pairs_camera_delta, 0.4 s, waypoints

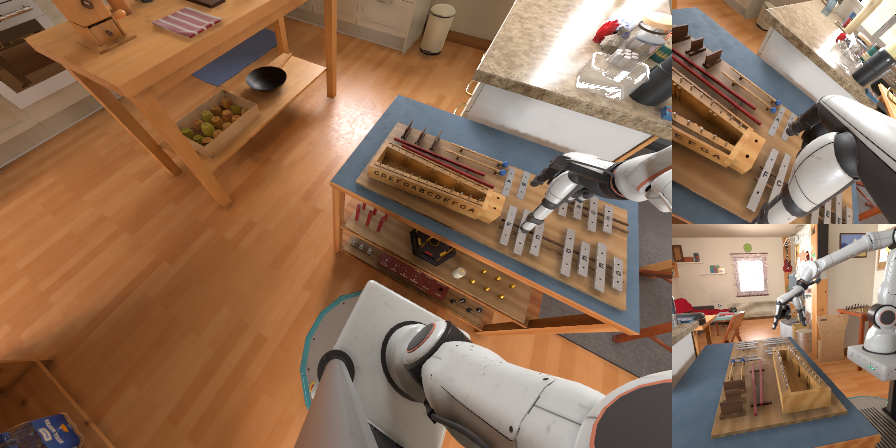R 504 -57 572, 0 46 89, 51 -76 40, 97, tips 21 -16 175, 22 143 178, 9 62 106, -14 57 94, -30 55 85. Base. Head 30 62. Camera 1388, 0 -46 -89

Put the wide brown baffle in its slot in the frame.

position x=+0 y=+23 z=+44 grip=+1 thumb thumb_x=+0 thumb_y=+0 thumb_z=+0 index index_x=+0 index_y=+5 index_z=-2 middle middle_x=+0 middle_y=-1 middle_z=+0 ring ring_x=+0 ring_y=+0 ring_z=+0 little little_x=+0 little_y=+0 little_z=+0 | base forward=+0 left=+0 turn_left=+0.0
